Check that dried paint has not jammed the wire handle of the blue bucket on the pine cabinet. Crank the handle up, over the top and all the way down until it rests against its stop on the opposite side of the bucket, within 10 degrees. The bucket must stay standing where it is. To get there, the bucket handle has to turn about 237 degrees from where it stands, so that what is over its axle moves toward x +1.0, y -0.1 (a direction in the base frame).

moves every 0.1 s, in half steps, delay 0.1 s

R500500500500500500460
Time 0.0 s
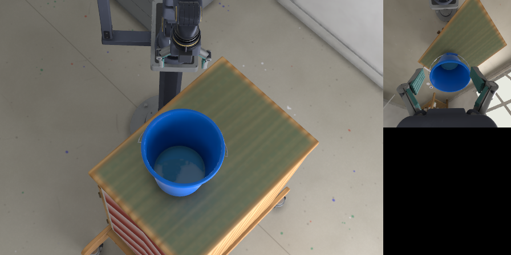C567 R525818425500600500600500501096e523787495

R494518500500500494460
R484546500500502484460
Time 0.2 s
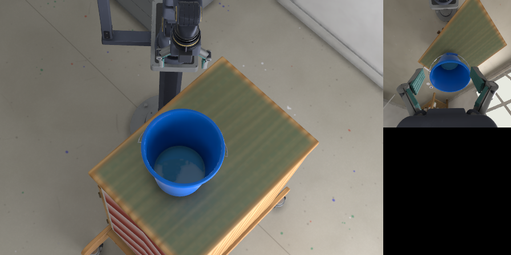C567 R525819425502600500600498501096e522787496

R473568501497502474500
R469578500498504468460
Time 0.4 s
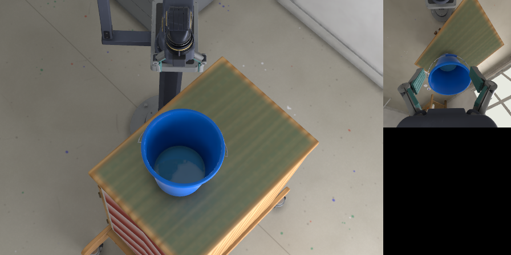C567 R523825425509600500600491500091e522787497

R471580499499504463460
R473580499497504464460
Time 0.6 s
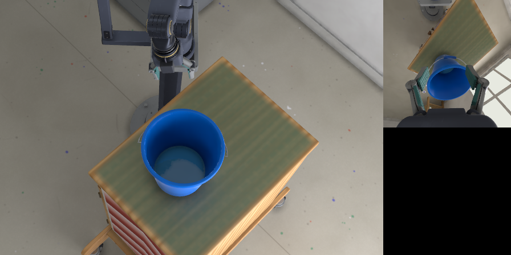C567 R519834425522598499598478499075e522787498

R475576498497504466460
R477570498497504466468
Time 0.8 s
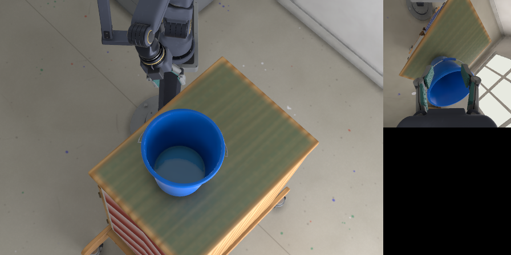C567 R516845425539592497592461497056e521787496

R481564497497502466500
R482560494497502466500
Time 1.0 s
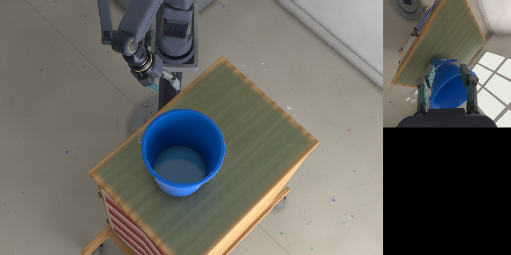C567 R514852424551586495586449497053e520786490

R484558496499504465500
R486554495499504465500
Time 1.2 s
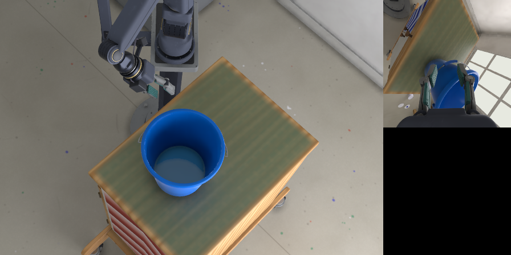C567 R512858424563578494578437496037e518787482

R488548495497504466500
R492544494497502466500
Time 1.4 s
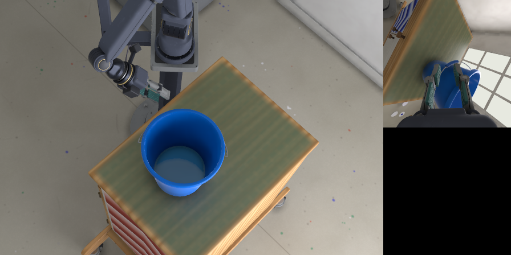C567 R511863423570571493571429496030e517787478

R494540493499502465500
R496536493499504465500
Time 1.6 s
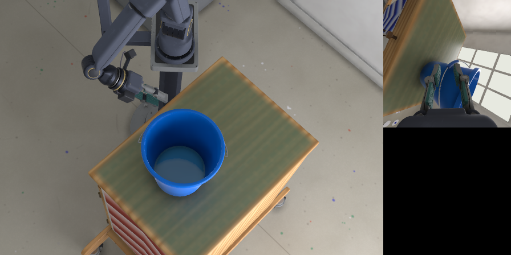C567 R510868423581557491557418496030e511791464

R499530490499504465500
R503526489499502465500
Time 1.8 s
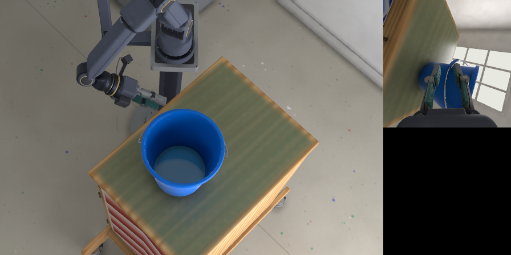C567 R510871422587549490549413496030e509793460

R504522491497502466500
R506518490497504464500
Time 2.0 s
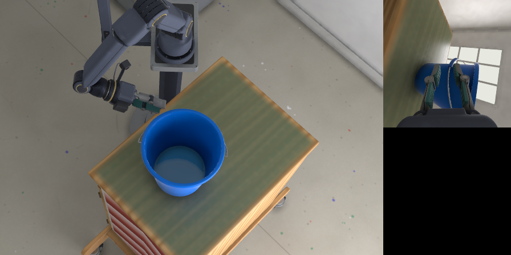C567 R510874420594533489533406497030e501800449

R508512490500504467500e452538467
R508508490499502471500e453530486
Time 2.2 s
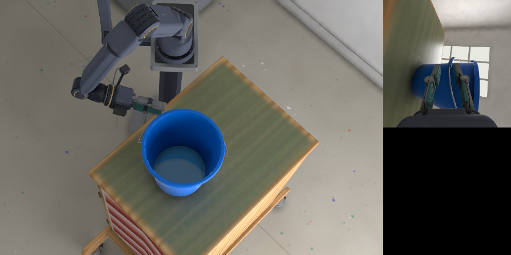C567 R511876419596523487523403497030e499802446

R506504492499502480500e463522493
R505502495500502485500e476514496
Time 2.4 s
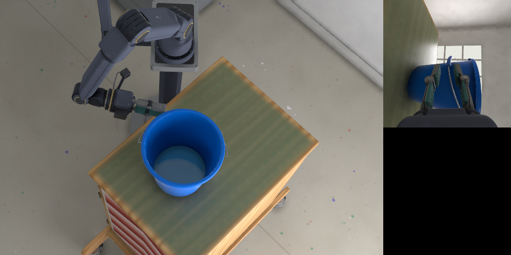C567 R512876418598512486511401497030e491807444

R503500497500500492500e485508500
R502500499
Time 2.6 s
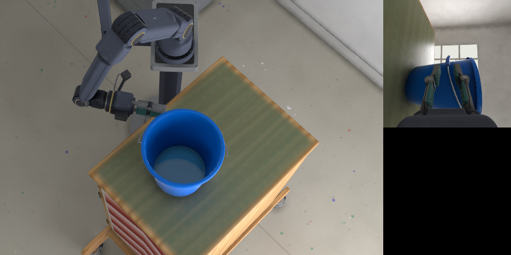C567 R512876418599508486508400497030e490808444

hold
hold
hold
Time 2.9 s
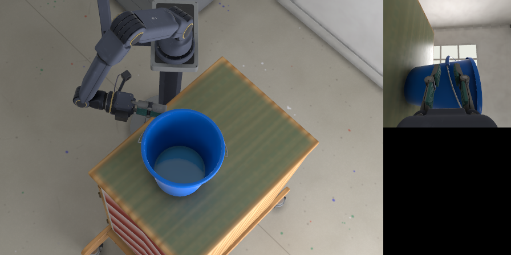C567 R512877418599508486508400497030e490808444

R517502495500502500500e502496506
R536504488e503492510
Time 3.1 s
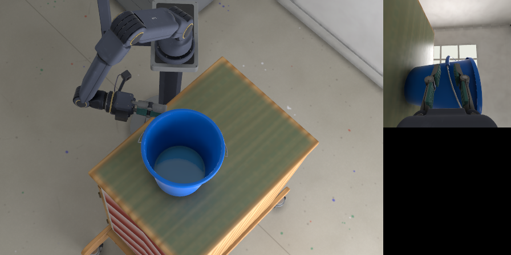C567 R514877417599508486508400497030e490807444

R543504484502502499500e510492506
R540504485502502501486
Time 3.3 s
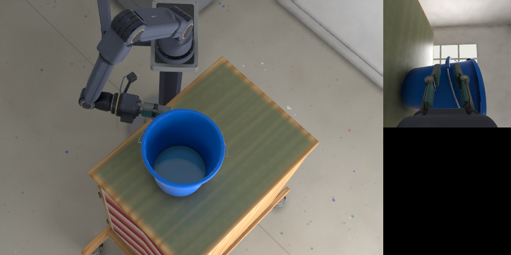C567 R519877416599508485507400497030e490807445

R530502490
R519500493
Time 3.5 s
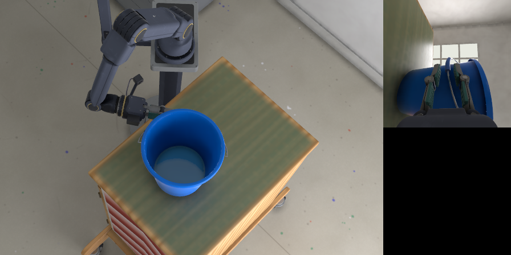C567 R522878415598508485508400496030e491806445

R509500496
hold
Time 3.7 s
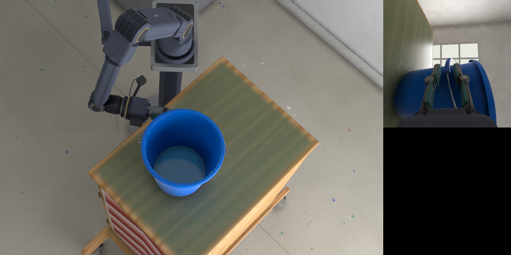C567 R524878414598509485508400496025e493806444

hold
hold
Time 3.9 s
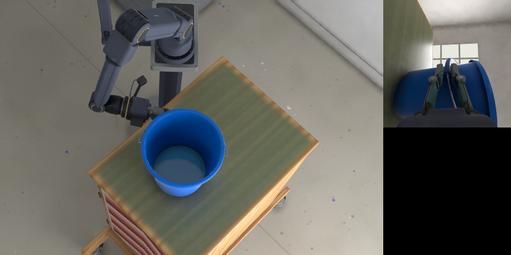C567 R524878414598509485508400496016e493806444

hold
hold
R500484508503500497500
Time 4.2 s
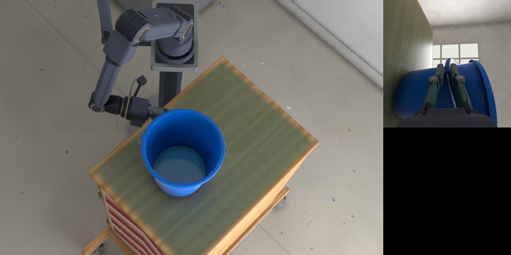C567 R523878414598509485508400496016e493806444

R502466514511500495500
R502448516521500492500
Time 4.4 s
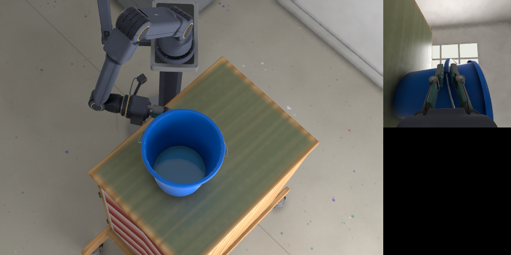C567 R524874416599507485506400492016e494804447

R502434514527498491500
R500428508530498490500
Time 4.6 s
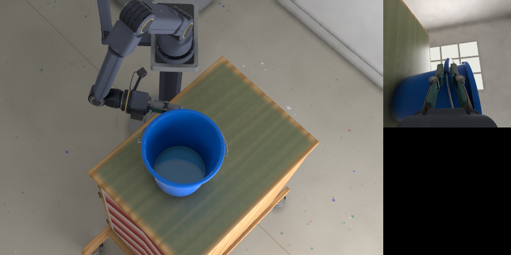C567 R524867417599506486503402482016e497800451

R500430500535500491500
R500434492537500490500
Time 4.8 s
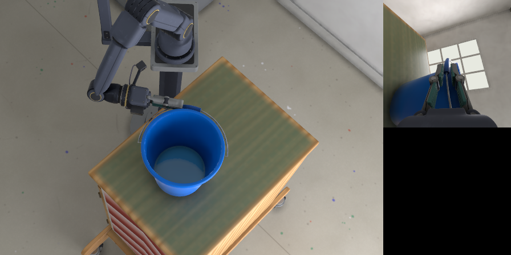C567 R524859417599505487500405469016e500796455

R498440486537500490500
R497446482535498491500
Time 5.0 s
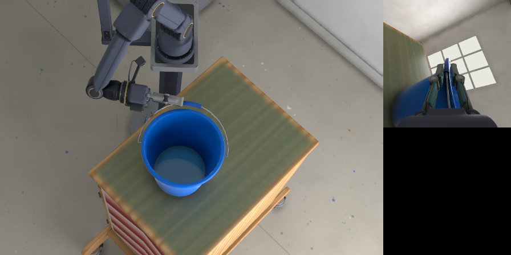C567 R524852416599503487497410456016e503795458

R498450478535498493500
R498456476537500492500e501496510
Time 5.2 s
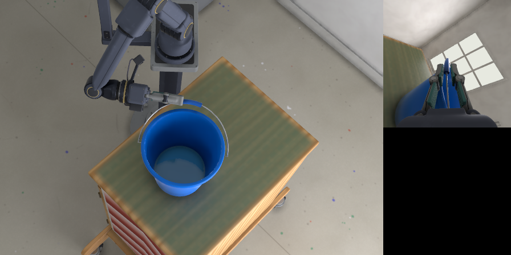C567 R523847414599503489496417444016e504794459

R497460474537500492500e492498510
R496464470535500491500e487502506
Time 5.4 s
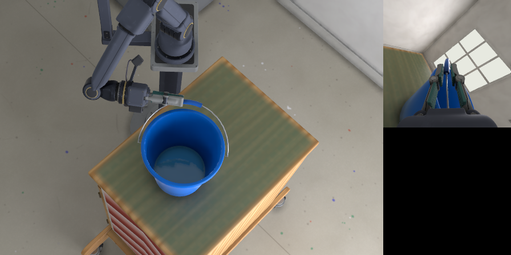C567 R523843412599502489494424436016e504793460

R496466468535498491500e484504502
R495470466537498492500e481506499
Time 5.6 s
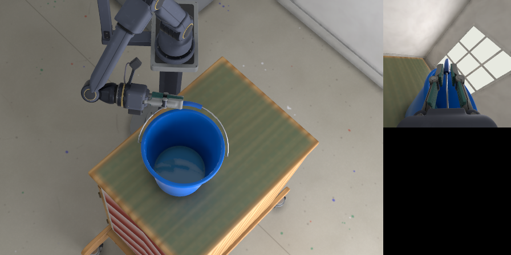C567 R523838407600500490492436424016e502794461

R497474466537500492500e479506499
R497476464535502493500e481508497
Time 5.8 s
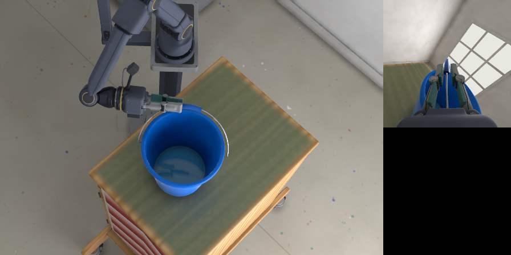C567 R522836404600499491492445417016e501794461

R494478462535502493500e485508491
R494482462538500494500e482510488
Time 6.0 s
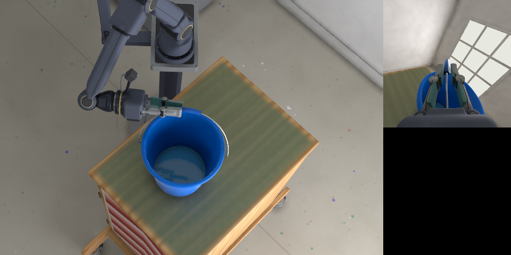C567 R522833399599497490490460409016e498796460

R496486460538500494500e482512488
R496488460536502495500
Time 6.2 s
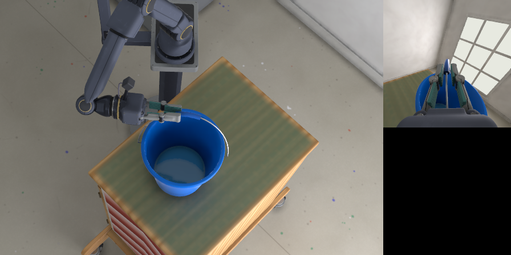C567 R521831396600497491490471405016e497796459

R496490460536502497500
R495492458536502497500
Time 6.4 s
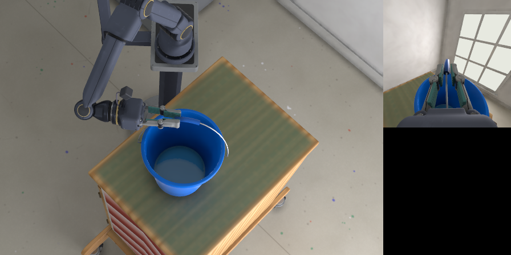C567 R521830391599497490489484402016e495798457

R495496456536502495500
R495500456538502494500
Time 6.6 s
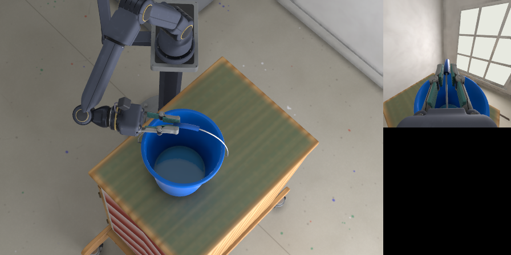C567 R520829385599497489489502401016e494800453

R495502458538502494500
R495506456536500497500
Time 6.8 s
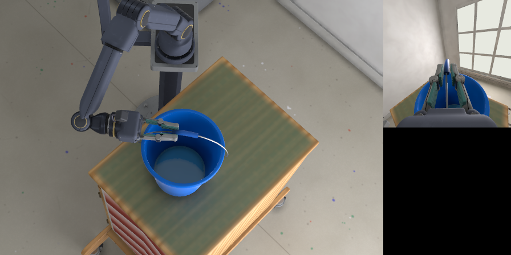C567 R520829382599496488489513402016e493801451

R495510456536500497500
R495514458536502495500
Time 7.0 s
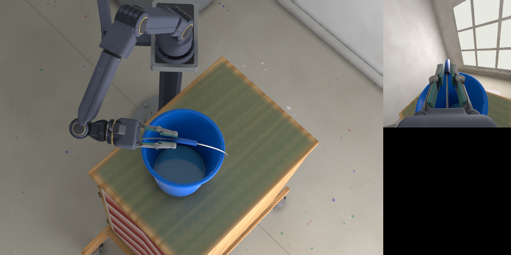C567 R519830377599497488490527404016e492804448

R495516456536504495500
R495520456536502497500
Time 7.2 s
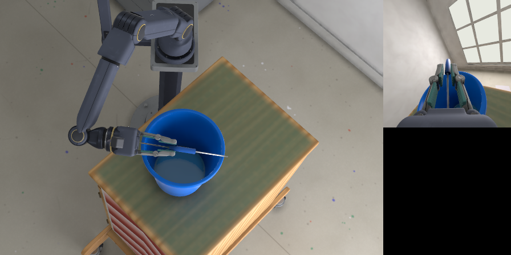C567 R518832372599496487490540409016e491807444

R496524460536502497500
R496528462538502496500
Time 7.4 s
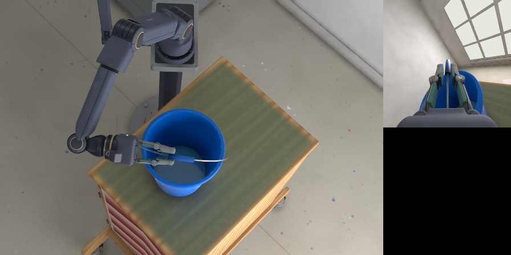C567 R518835366599497486490556418016e489812439

R496532462538502496500
R495538464536502497500
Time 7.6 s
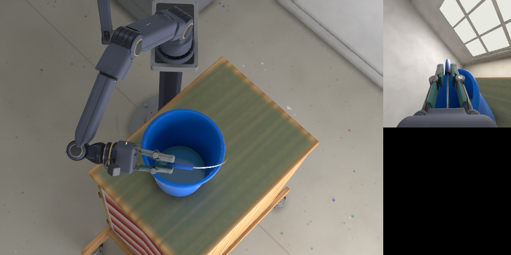C567 R517837363599498486491565425016e489814437

R495540466536502497500
R496542468536502497500
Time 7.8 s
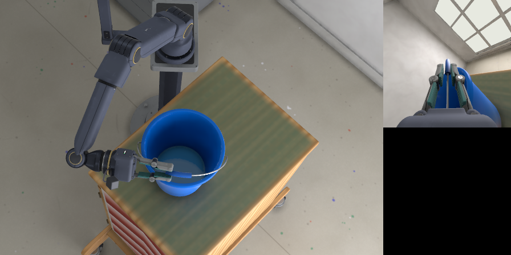C567 R517843358599499485491578437016e488820432

R497546472536502497500
R498552478536502497500
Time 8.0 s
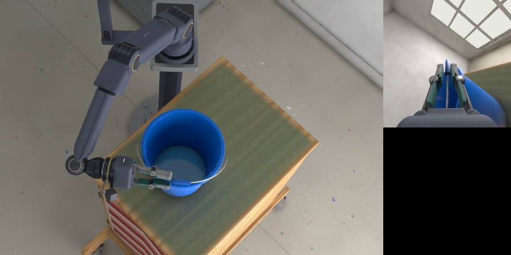C567 R516848355599499484492586449016e487824429

R499554482537502499500
R498558486537502499500
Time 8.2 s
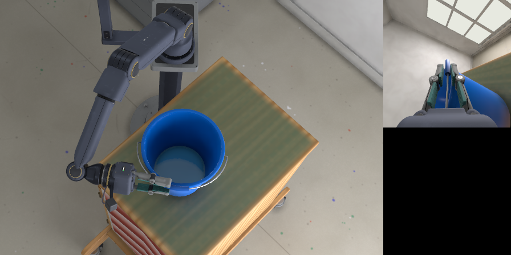C567 R516854353599501484493592462016e487828427

R498562492537500499500
R500566500535500501500
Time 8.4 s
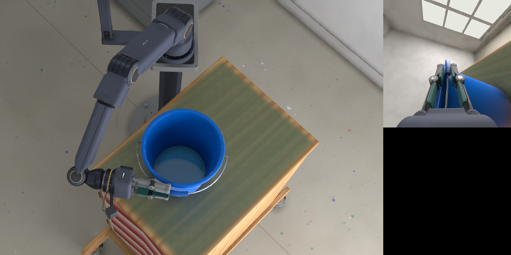C567 R516861352599502484494597475016e487832425

R502568506535500501500
R501560510531496500500
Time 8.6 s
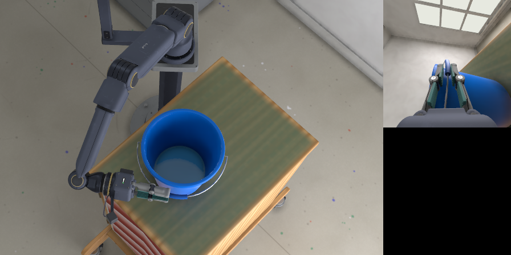C567 R516869352599505484493599489016e487834423

R502552514525492502514
R501538512517492502500
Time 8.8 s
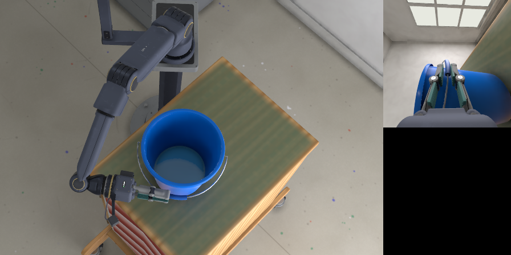C567 R516875354599506488493600499016e486837422

R500522508509494502500
R500510506504496501500
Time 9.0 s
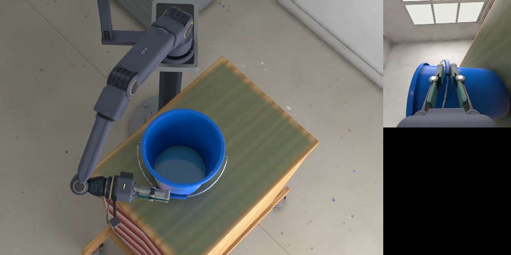C567 R516877355599507490493600502016e486838421

R501502502
hold
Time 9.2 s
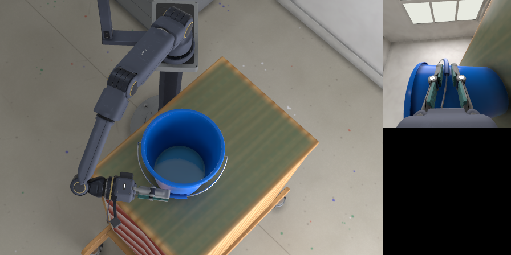C567 R516878355599507491493600503026e486839421

hold
hold
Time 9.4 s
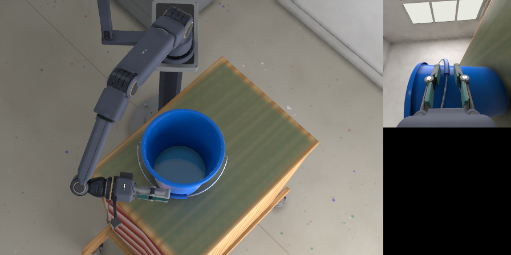C567 R516878355599507491493600503030e486839421

hold
R482498494
R462494487500502500500
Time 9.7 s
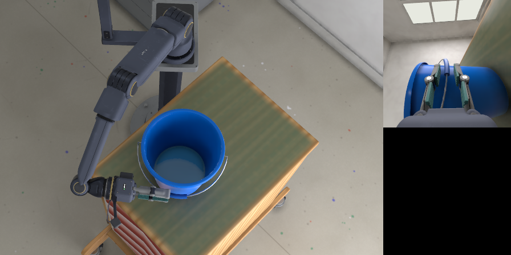C567 R516877355599507491493600503030e486841421

R439484481500508500500
R425472474498514501500
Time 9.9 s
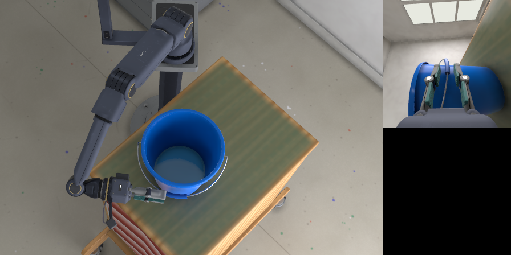C567 R512877354599507491493600503030e485842421

R432468477498516501500
R450468484500516500500
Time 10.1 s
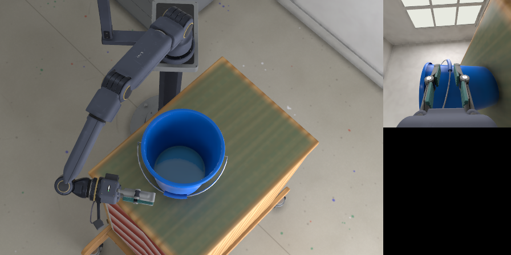C567 R502873350598508484492600503030e480847422

R470474489500514500500
R486484493498508501500
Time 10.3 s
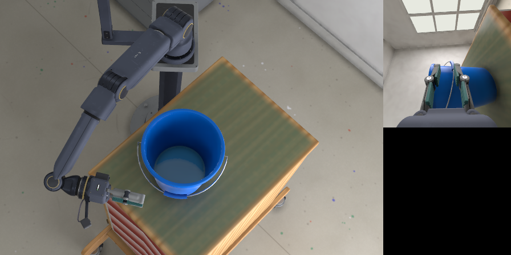C567 R498870349598508480493600503030e479847423

hold
hold
